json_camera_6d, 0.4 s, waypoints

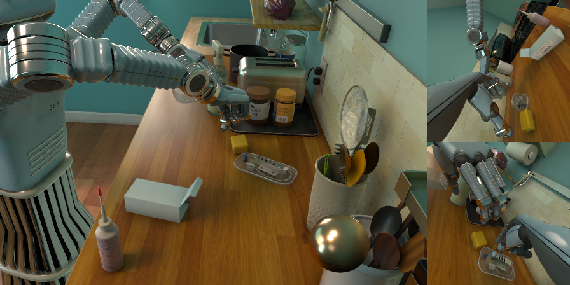R 45 -52 965, -2 84 54, 71 -37 60, 7, tips 17 66 127, 17 110 127, 6 70 81, -9 63 71, -21 61 63. L -28 -138 1029, 49 69 53, -43 -34 84, 102, tips 16 -30 127, 25 -148 128, 6 -148 128, -11 -149 122, -28 -152 106. Camera 612, 3 -84 -54
{"right": {"position": [0.045, -0.052, 0.965], "rotation": [-0.708, -0.389, 0.589, 0.706, -0.368, 0.605], "gripper": 0.007, "thumb": [0.017, 0.066, 0.127], "index": [0.017, 0.110, 0.127], "middle": [0.006, 0.070, 0.081], "ring": [-0.009, 0.063, 0.071], "little": [-0.021, 0.061, 0.063]}, "left": {"position": [-0.028, -0.138, 1.029], "rotation": [-0.759, 0.639, -0.127, -0.425, -0.339, 0.839], "gripper": 0.102, "thumb": [0.016, -0.030, 0.127], "index": [0.025, -0.148, 0.128], "middle": [0.006, -0.148, 0.128], "ring": [-0.011, -0.149, 0.122], "little": [-0.028, -0.152, 0.106]}}

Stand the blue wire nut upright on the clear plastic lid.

{"right": {"position": [0.022, -0.072, 0.944], "rotation": [-0.710, -0.393, 0.585, 0.704, -0.364, 0.610], "gripper": 0.006, "thumb": [0.016, 0.068, 0.127], "index": [0.017, 0.111, 0.127], "middle": [0.007, 0.069, 0.081], "ring": [-0.010, 0.063, 0.071], "little": [-0.020, 0.061, 0.062]}, "left": {"position": [-0.027, -0.138, 1.029], "rotation": [-0.759, 0.639, -0.126, -0.426, -0.340, 0.839], "gripper": 0.102, "thumb": [0.016, -0.029, 0.127], "index": [0.025, -0.149, 0.128], "middle": [0.006, -0.148, 0.128], "ring": [-0.011, -0.149, 0.122], "little": [-0.028, -0.152, 0.106]}}
